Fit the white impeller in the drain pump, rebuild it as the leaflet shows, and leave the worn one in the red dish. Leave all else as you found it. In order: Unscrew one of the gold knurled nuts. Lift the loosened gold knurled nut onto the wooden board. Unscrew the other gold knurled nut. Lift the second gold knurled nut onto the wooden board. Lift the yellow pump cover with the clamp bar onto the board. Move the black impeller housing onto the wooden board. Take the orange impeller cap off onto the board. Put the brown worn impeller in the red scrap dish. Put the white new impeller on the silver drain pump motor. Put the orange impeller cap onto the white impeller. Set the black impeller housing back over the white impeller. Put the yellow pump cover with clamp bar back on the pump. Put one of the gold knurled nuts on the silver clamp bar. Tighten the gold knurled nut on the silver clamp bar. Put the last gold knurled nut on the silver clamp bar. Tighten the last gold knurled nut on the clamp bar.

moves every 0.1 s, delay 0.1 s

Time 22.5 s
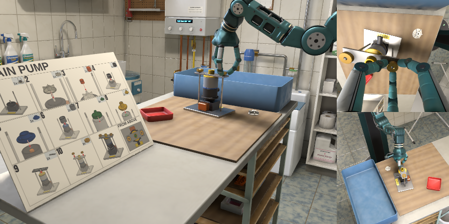C517 R554544545500600499542499409028t500478652i519511652m480511653e618511506

R499499500501559500500t500502500i498499500m503498499
R499499500500557499500t500505500i497498500m505497499
R499499501500552499500i497498500
R500499501500534499500t500505500i496498500m500500501
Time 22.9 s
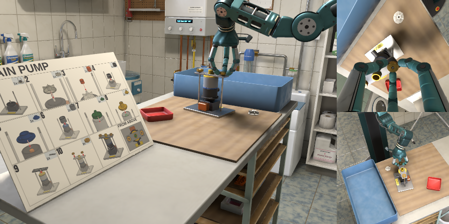C517 R554544545499600500460499408027t500479652i519511652m481511652e608499506

R501500500500512500500t500502499i498499499m502499499
R500500500500484500500t500505497i492496496m508496496
R500500499500462500500t500507496i489494494m511494494
R500500499500448500500i490494495m510494495
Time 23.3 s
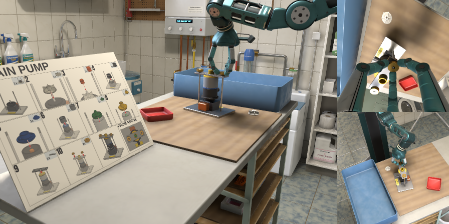C517 R554544545500600500442500418024t500481652i518511652m482510652e605494508

R500500499500443501500m510494495
R501499500500441501500t500508497i489494495m512494495
R501499500500441500500t500509496i487493494m513493494
R501500500500442500500t500510496m514492493
